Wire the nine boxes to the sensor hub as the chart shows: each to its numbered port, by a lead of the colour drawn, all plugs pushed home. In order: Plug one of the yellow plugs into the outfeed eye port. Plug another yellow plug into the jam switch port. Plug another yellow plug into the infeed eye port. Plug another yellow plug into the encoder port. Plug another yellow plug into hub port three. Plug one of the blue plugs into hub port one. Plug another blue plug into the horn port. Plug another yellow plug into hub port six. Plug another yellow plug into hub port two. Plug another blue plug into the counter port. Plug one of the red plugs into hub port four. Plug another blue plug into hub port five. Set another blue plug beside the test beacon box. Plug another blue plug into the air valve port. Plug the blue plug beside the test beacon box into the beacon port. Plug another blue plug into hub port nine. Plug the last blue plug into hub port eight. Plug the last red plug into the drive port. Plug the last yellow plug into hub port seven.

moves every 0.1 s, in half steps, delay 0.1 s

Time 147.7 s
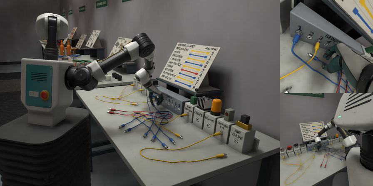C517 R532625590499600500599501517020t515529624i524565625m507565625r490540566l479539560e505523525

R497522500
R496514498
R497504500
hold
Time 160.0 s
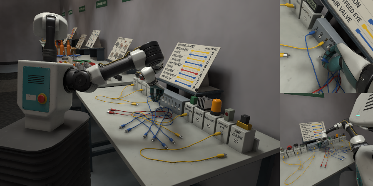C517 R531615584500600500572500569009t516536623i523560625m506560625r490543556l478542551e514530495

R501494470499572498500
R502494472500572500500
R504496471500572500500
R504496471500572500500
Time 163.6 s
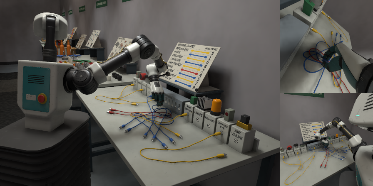C517 R535614561500600500527500404009t515536623i523560625m506560625r490543556l478542551e506525522

hold
hold
hold
hold
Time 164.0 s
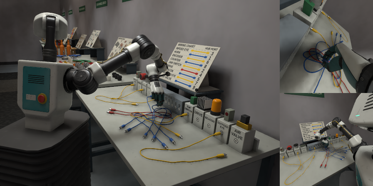C517 R535614561500600500527500404009t515536623i523560625m506560625r490543556l478542551e506525522

hold
hold
hold
Rt502517493
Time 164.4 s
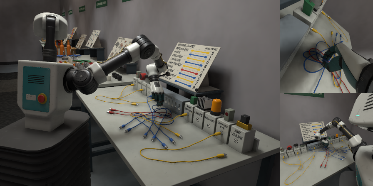C517 R535614561500600500527500404009t515536623i523560625m506560625r490543556l478542551e506525522

hold
hold
hold
hold
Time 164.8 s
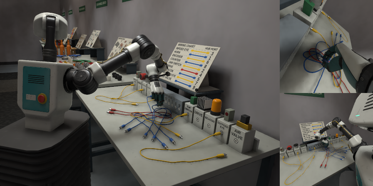C517 R535614561500600500527500404009t516536623i523560625m506560625r490543556l478542551e506525522

B504502501
B510506503
B517510506
B523513508
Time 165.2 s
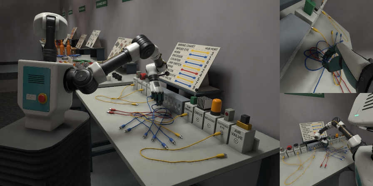C517 R534614565500600500528500404009t516536623i523560625m506560625r490543556l478542551e505525525

B528516509
B533520511
B537522513
B541525514
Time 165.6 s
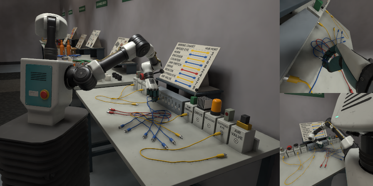C517 R527614584500600500531500405009t516536623i523560625m506560625r490543556l478542551e500525541

B544526515
B547528515
B548528516
B548529516
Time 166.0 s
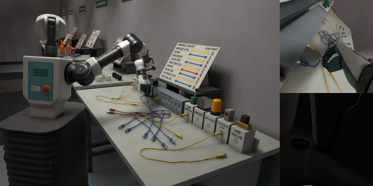C517 R517614608500600500535500406009t516536623i523560625m506560625r490543556l478542551e491525567

B549529517
B547528516
B546528516
B543526515
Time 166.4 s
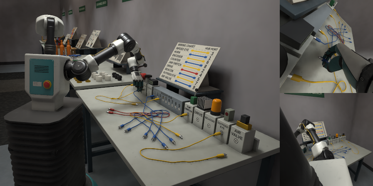C517 R502614640500600500540500408009t516536623i523560625m506560625r490543556l478542551e480525594

B540523513
B535521512
R499496496 B531519510
B526515509
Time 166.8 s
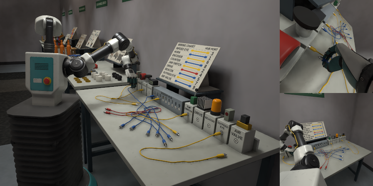C517 R490615663500600500543500410009t515536623i523560625m506561625r490543556l478542551e470525617

B520512507
B513508505
B508505502
hold
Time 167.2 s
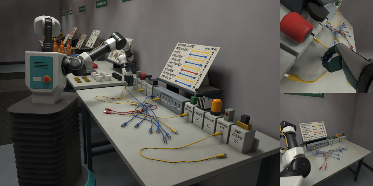C517 R485614673500600500545500411009t515536623i523560625m506561625r490543556l478542551e464525629

hold
hold
hold
hold
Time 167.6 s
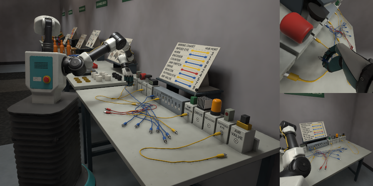C517 R484614673500600500545500411009t515536623i523560625m506561625r490543556l478542551e463525630

hold
hold
hold
hold
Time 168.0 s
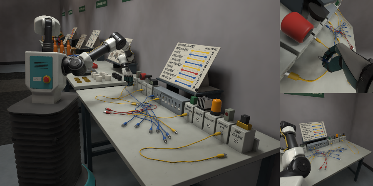C517 R484614674500600500545500411009t515536623i523560625m506561625r490543556l478542551e463525630

hold
hold
hold
R538516512498506504500
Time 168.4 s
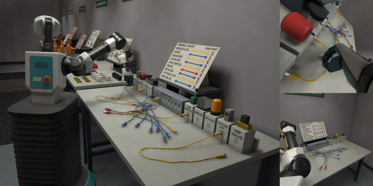C517 R484614674500600500545500411009t515536623i523560625m506561625r490543556l478542551e463525630

R573534524499512508500
R572532526497510507500
R543512516
R517496507
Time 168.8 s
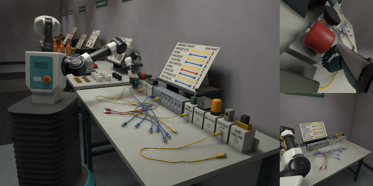C517 R495620678496600498540500408009t515536623i523560625m506561625r490543556l478542551e464533636

R508492501502500499500
R507494503
R510496503
hold
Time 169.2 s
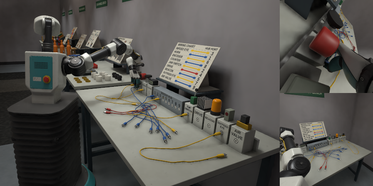C517 R498620679496600498540500408009t514536623i523560624m506561625r490543556l478542551e464535637

Ri499494498m499490495
hold
hold
Rt505517493
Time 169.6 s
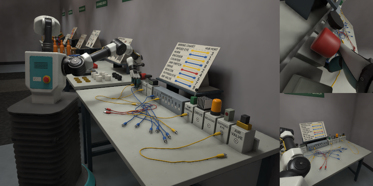C517 R499620679496600498540500408009t513536623i523560624m506561624r490543556l478542551e463536638

hold
hold
hold
Rt506517494
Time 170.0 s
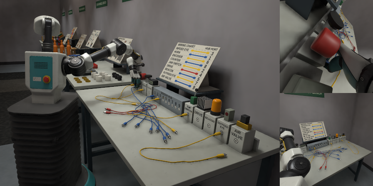C517 R499620679496600498540500408009t513536623i523560624m506561624r490543556l478542551e463536638

hold
Rt507521492i499492498m500488495
R503496500t507522491i499491497m500487494
R506496501t507523490i499490497m500486494
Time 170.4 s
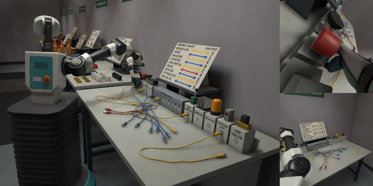C517 R499620679496600498540500408009t514536623i523560625m506561624r490543556l478542551e463536638

R507496503
R510496503
R512496506t507524490
R515496507
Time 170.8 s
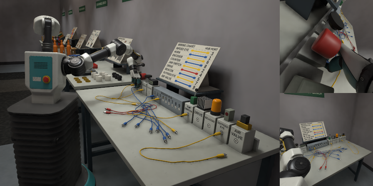C517 R499620680495600498540500408008t513536623i523559625m507561625r490543556l478542551e463537638

hold
R510498503t510523490
hold
hold
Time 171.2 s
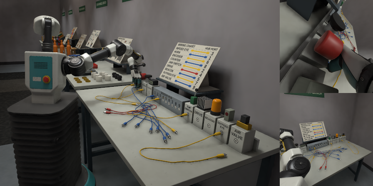C517 R500620680495600498540500408008t512537623i523559625m507561625r490543556l478542551e463538639

hold
Rt511524490
R500496500504500495500
R495496496504500492500
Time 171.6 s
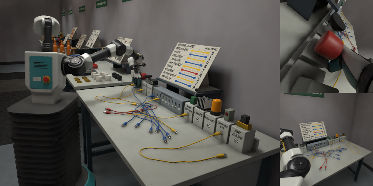C517 R500620680496600498540500408008t513536623i523559625m508561624r490543556l478542551e463538639

R491496494504500492500
R491496494503500493500
R491496494
Rt510524489i498490496
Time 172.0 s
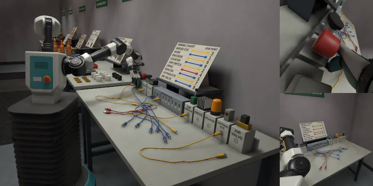C517 R500620680500600501540500408008t515536623i523559625m508560624r490543556l478542551e463535637

hold
hold
hold
hold
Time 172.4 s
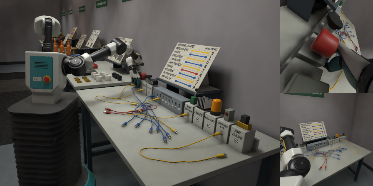C517 R499620680501600501540500408008t517536623i523559625m508559624r490543556l478542551e463534637

hold
hold
hold
hold
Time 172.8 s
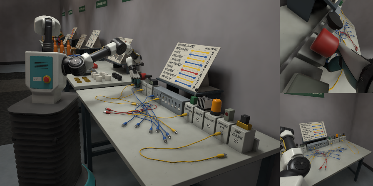C517 R499620680501600501540500408008t517536623i523559625m508559624r490543556l478542551e463534637

hold
hold
hold
hold
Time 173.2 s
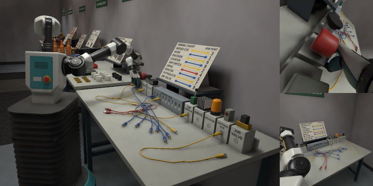C517 R499620680501600501540500409008t517536623i523559624m508559624r490543556l478542551e463534637

Rt506525489i499491497
hold
hold
hold
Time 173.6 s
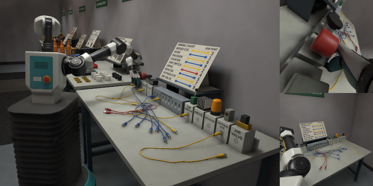C517 R499620680501600501540500408008t517536623i523559625m508559624r490543556l478542551e463534637

hold
hold
hold
hold
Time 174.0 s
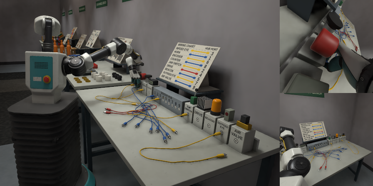C517 R499620680501600501540500408008t517536623i523559625m508559624r490543556l478542551e463534637

hold
hold
hold
hold
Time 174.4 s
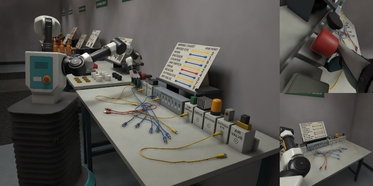C517 R499620680501600501540500408008t517536623i523559625m508559624r490543556l478542551e463534637

hold
hold
hold
hold
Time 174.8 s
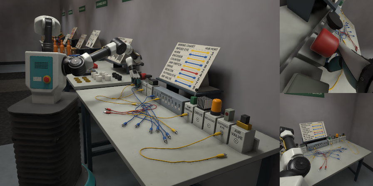C517 R499620680501600501540500408008t517536623i523559625m508559624r490543556l478542551e463534637

hold
hold
hold
hold
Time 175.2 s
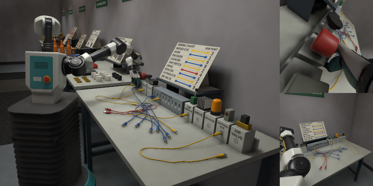C517 R499620680501600501540500408008t517536623i523559625m508559624r490543556l478542551e463534637

hold
hold
hold
hold
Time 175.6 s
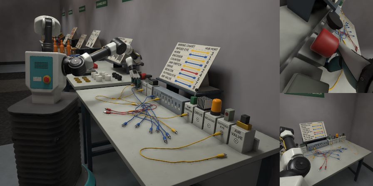C517 R499620680501600501540500408008t517536623i523559625m508559624r490543556l478542551e463534637

Rt505525489m498489495
hold
hold
hold
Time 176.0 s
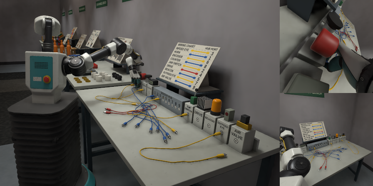C517 R499620680501600501540500408008t517536623i523559625m507559624r490543556l478542551e463534637

hold
hold
hold
hold
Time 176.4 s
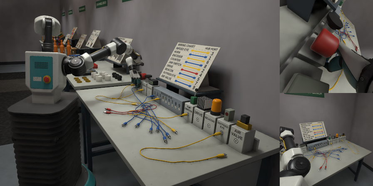C517 R499620680501600501540500408008t517536623i523559625m507559624r490543556l478542551e463534637

hold
hold
R498496494t503515494i499495498m499493497
Rt500503500i500499500m500499500
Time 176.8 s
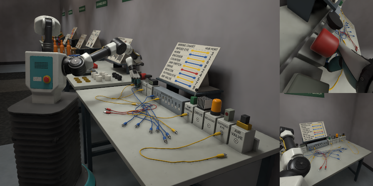C517 R499620680501600501540500408008t517536623i523559625m507559624r490543556l478542551e463534637

R498496494t500498500i500502500m500502500
R498494494t501497500i500504500m500504500
R498480494t501497500i500505500m500504500
R490464492500504500500t500498500i500503500
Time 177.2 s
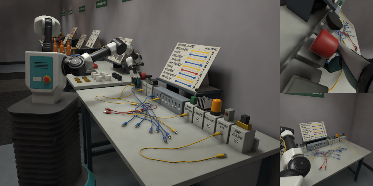C517 R500619679501600500540500408015t516532624i523562625m507562624r490543556l478542551e464534637

R446456472500522500500t500497500r500499502l500499501
R402462451500542500500t499497500i500501500m500501500r500498504l501498503
R398476449500554500500r500497505l501497504
R426492461500554503500i500502500m499501500r500499506l501499505
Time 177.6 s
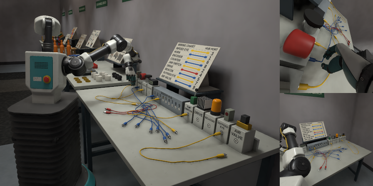C517 R487612673501600501522501402020t516529624i523564625m507565625r490541559l478540553e465528631

R463500479500536503500i500501501r500500503
R486500490r500500502l500500503
Rr500500502
Rl500500502
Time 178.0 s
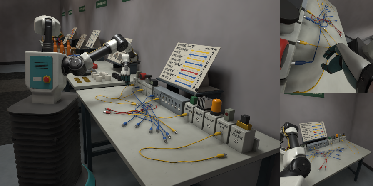C517 R481612669500600500501500400022t516529624i523566626m506565625r490540563l479539558e467528627

Rr500500502
Rr500500502 B496500498
B486500492
R498496494500500500500 B471500483
R498492490 B457501475
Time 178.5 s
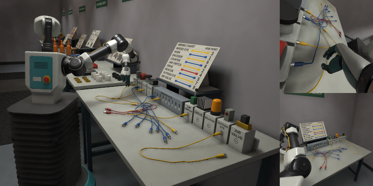C517 R481613667500600500500500400022t516528624i523565626m506565625r490540566l478539559e467528623

B447502469
B442502467
B442501466
B447501469
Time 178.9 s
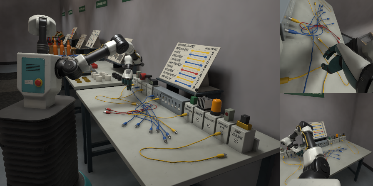C517 R487612633500600500492500400022t516528624i523565626m506565625r490540566l479539559e469528592

B457501475
B470501482
B485501490
hold
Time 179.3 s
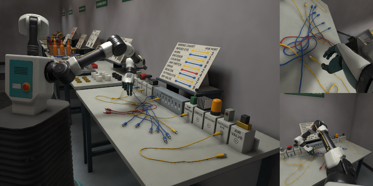C517 R489612603500600501484501401022t516528624i523565626m506566625r490540566l479539559e468528566

hold
hold
hold
hold
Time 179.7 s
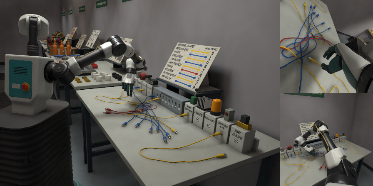C517 R489613604500600500484500401022t516528624i523565626m506566625r490540566l479539559e467528564

hold
hold
hold
R511522495500502500500
